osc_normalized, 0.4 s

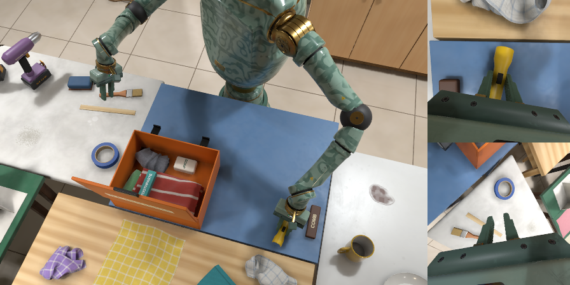R 558 -175 210, 33 11 -94, 93 11 34, 22. L 363 601 20, 36 14 -92, 35 -94 0, 26. Base. Camera 774 737 1368, -29 -37 -88, -76 65 -2

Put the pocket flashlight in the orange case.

[0.000, 0.000, 0.000, 0.000, 0.000, 0.000, 0.60, 0.000, -0.062, 0.219, 0.000, 0.000, 0.000, 0.61, 0.000, 0.000, 0.000]
